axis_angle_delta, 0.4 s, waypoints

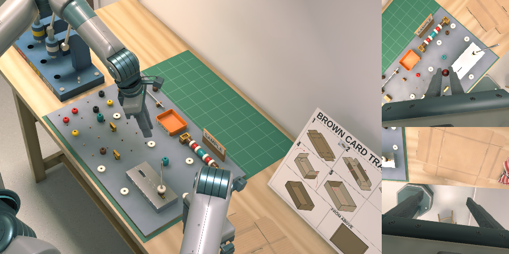R 463 -440 272, 0 0 -100, 0 -100 0, 128. L 587 33 178, 21 -14 -97, -58 -82 0, 20. Base. Camera -8 -986 1480, 40 54 -74, 84 -54 5

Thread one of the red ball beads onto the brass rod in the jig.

right position: 0.0 0.0 0.0; rotation: 0.69 -0.72 0.11 0.1
left position: -3.3 -14.3 4.8; rotation: -0.98 -0.11 -0.15 0.2; gripper: 0.0
base: 0.0 0.0 0.0
